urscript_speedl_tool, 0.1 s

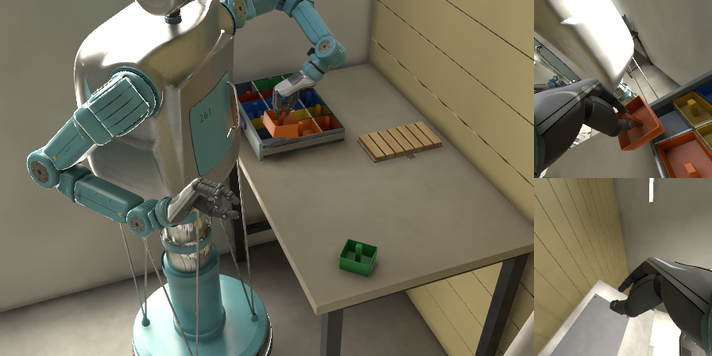R -94 816 929, 92 11 -38, 10 -99 -4, 11, tips 15 28 125, 15 65 126, 6 43 74. L 15 955 1492, -19 98 4, 88 15 45, 2, tips 15 -34 124, 17 -57 125, 6 -44 63. Base. Camera 1107, -2 62 78, 100 3 0

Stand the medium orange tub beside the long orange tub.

speedl(in_tool([0.000, 0.000, 0.000, 0.00, 0.00, 0.00]), a=5) # right
rq_move(224) # right
set_thumb([0.000, 0.000, 0.000]) # right
set_index([0.000, 0.000, 0.000]) # right
set_middle([0.000, 0.000, 0.000]) # right
speedl(in_tool([0.132, -0.027, 0.075, 0.04, 0.11, 0.40]), a=5) # left
rq_move(255) # left
set_thumb([0.000, 0.000, 0.000]) # left
set_index([0.000, 0.000, 0.000]) # left
set_middle([0.000, 0.000, 0.000]) # left
set_base([0.000, 0.000, 0.00])
